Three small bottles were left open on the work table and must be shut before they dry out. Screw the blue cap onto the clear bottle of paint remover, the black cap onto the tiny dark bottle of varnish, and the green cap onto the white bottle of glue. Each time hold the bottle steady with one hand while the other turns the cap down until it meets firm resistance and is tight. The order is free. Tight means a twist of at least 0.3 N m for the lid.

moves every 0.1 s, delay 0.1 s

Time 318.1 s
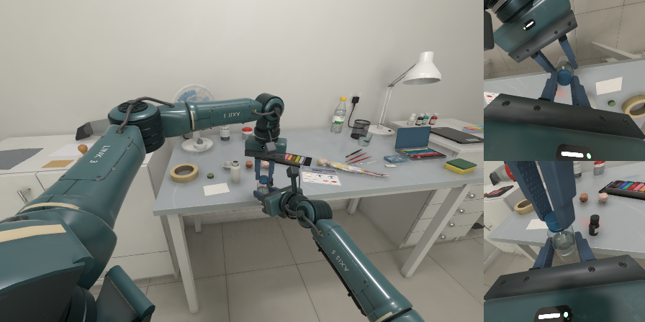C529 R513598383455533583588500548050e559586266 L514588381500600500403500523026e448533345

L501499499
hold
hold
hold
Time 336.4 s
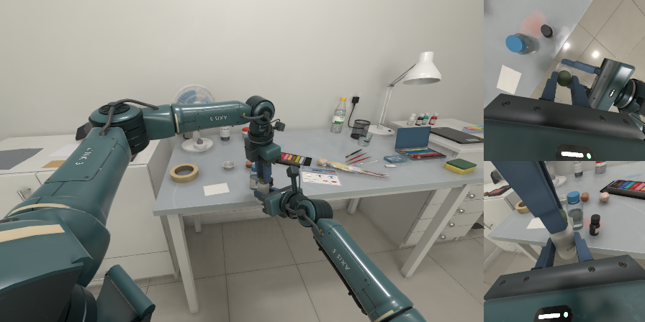C529 R513599383454534582587500549036e559586266 L514588382513599506536500407025e441535345

L501501499499551499500
L501501499500551499500
L501501499500551499500e511500502
L501502499499552499500
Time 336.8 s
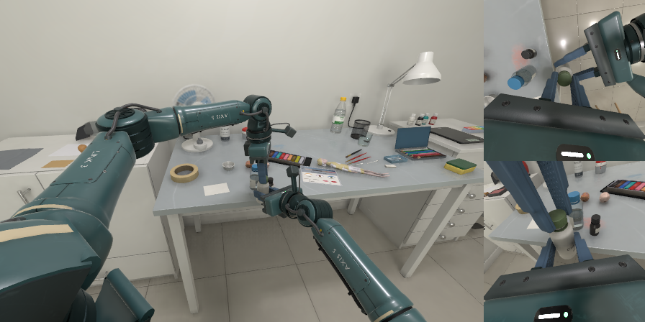C529 R513599383454534582587500549036e560586266 L514588381513599495462500408025e444536345

L500501499499551499500
L500501499500546499500
L501501499500540499500
L501501499499538500500
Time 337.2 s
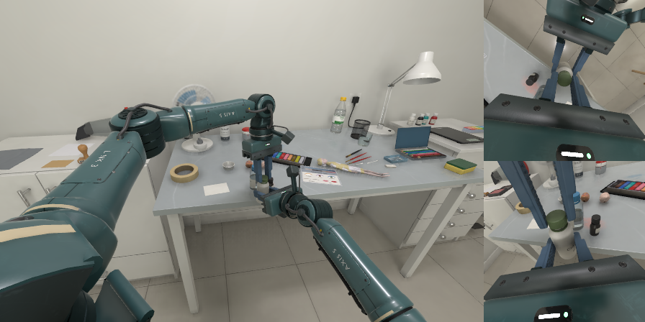C529 R513598383454534582587499549036e560586266 L514588381507599487411500455025e450537346

L500501499499538500500
L500501499499539499500
L500501499499536499500
L500501499500523500500
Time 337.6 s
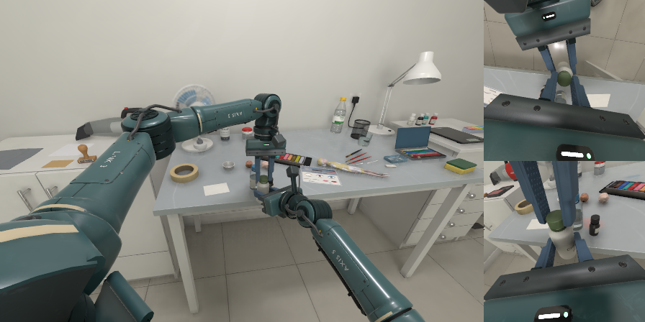C529 R513598383455533583588499548036e559586266 L514588381499599485400500507026e454537346

L501501500500509500500
hold
hold
R499499499500498500520 L500500499
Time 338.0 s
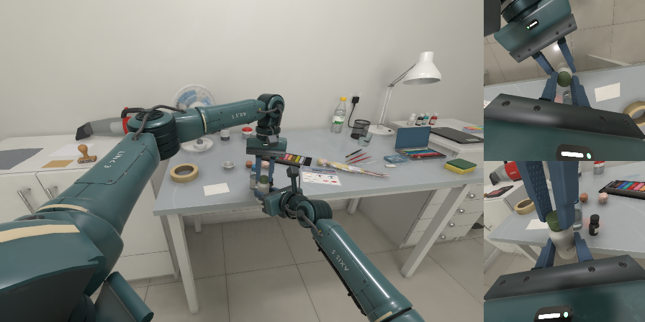C529 R513599383455534583588500548036e559586266 L514589381497599485402500520025e455538346

hold
hold
hold
hold
